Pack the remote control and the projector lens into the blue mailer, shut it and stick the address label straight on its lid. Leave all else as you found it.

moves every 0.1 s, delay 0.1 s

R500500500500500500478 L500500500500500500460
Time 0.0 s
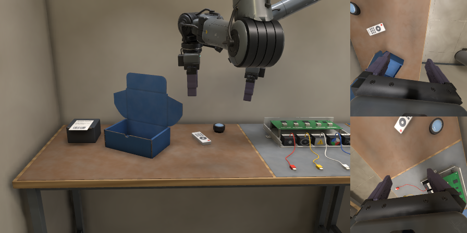C519 R573575527494600500531502595094e641469521 L515559489505600504489505401094e540512403

R502501500501501500500 L501500501501505501460
R506503500502503500500 L504499501502512502460
R510505499503506501500 L506499502503521504500
R513506499505509502500 L507499503504531508460
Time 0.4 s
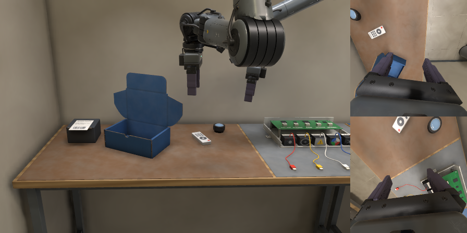C519 R575576527493600502534500594091e642469521 L516559489504600506477506403073e540511402

R516506499507510504500 L507500503504537511464
R517506498509512506500 L507501503504539513500
R517505498510513508500 L506503503503538514500
R516503497510513510500 L503505503501538514500
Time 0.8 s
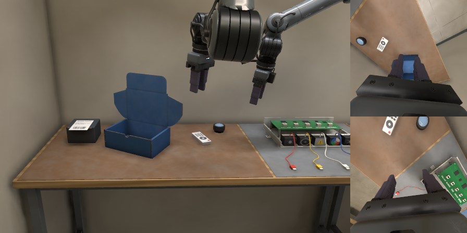C519 R582578527488598515550493586072e653472521 L519559491491599512428502430029e528507395

R515500498510514511500 L502506503500538515500
R516497498510514512500 L501506502499538515500
R514495497509514513500 L497507501497539516500
R515492497508515513500 L499507501495539516500
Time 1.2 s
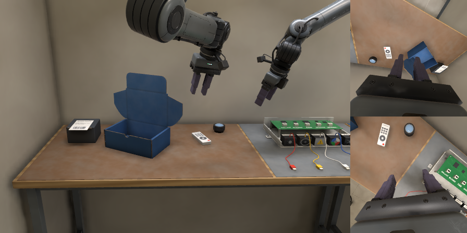C519 R588578525476591533568491573072e669475518 L519562491477595520404481481029e490497401

R515490497507516512500 L496507501493538516500
R514488496506516512500 L495507501492538515500
R514486497505517512500 L496507501491538514500
R513484499504519511500 L495505502490538514500
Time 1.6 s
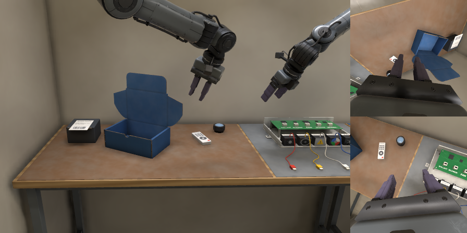C519 R595573524470582548584499554072e682475515 L518565491468591527417460540029e467486425

R513484499503519509500 L495505501489538513500
R513483497501520507500 L495506501489538512500
R513482498500521504500 L494505502488538512500
R513481498500521502500 L493504503488539511500
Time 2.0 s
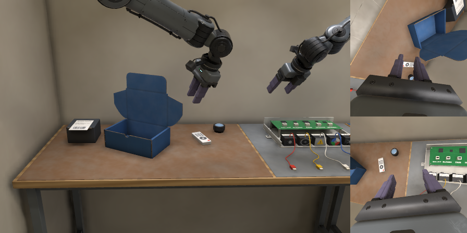C519 R601566523477578558596509526072e687475513 L515567492467589531463458583029e461480438

R513480498499521500500 L494504501488539510500
R514479498499521499500 L492501504489539510500e491476527
R516478497498518497500 L493501504489539510500e492477521
R514476498498514494500 L492500505490539510500
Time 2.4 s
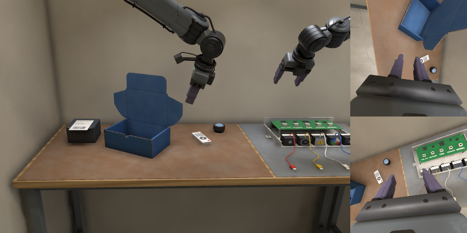C519 R607557522496579562599509495072e694484503 L512568494472590533523473593029e457472449

R513479498498509494500 L492499504490539510500
R510482499498504495500 L492497505491537511500
R508485500498502497500 L494496506494531510500
R505490499 L495497504496523508500
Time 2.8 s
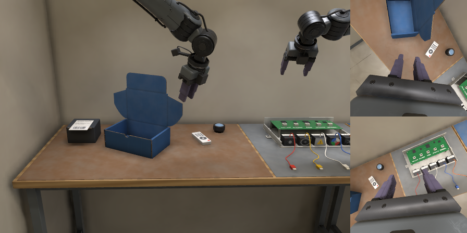C519 R613548521509581558599501483072e697493492 L509567496477591534573493568029e455464453

R502494499500500499500 L497498502497514505500
R501497501 L499499502499506502500
hold
hold
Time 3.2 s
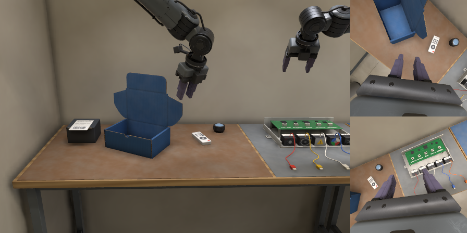C519 R614545521511581558598500482072e698494490 L508567497478591536584500554029e454461453

hold
B501501503
B505504513
B510509527
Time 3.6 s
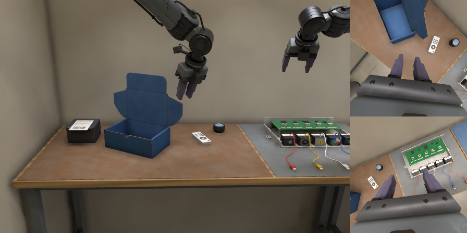C519 R613545522510581558599500483072e698494490 L507567497477591535584500554029e453461452

B516513541
B520517553
B523520562
B525523569
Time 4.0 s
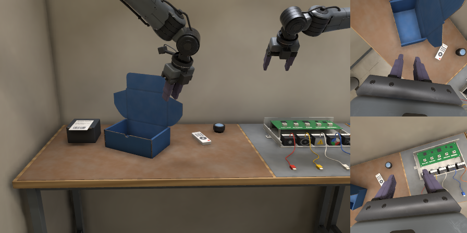C519 R594545530502581559600500497072e685493507 L492567491473591532576500565029e446461442

B527524573
B527524573
B526523571
B523521565
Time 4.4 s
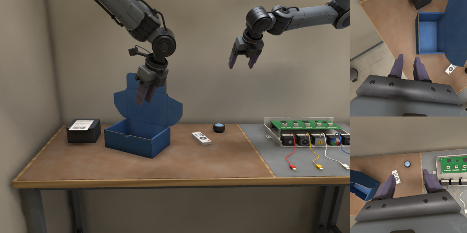C519 R561545538489581558598500519072e655493535 L470567478466591525560500580029e437461420

B520518557
B517515547
L501500500 B513511534
B508506520
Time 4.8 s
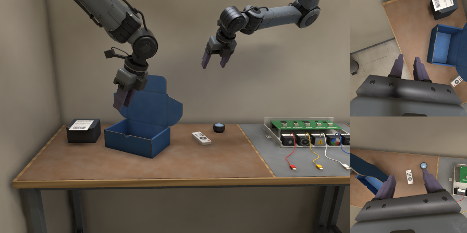C519 R535545539480581555594500534072e627494553 L456567464463591520546500589029e432461400

hold
hold
hold
hold
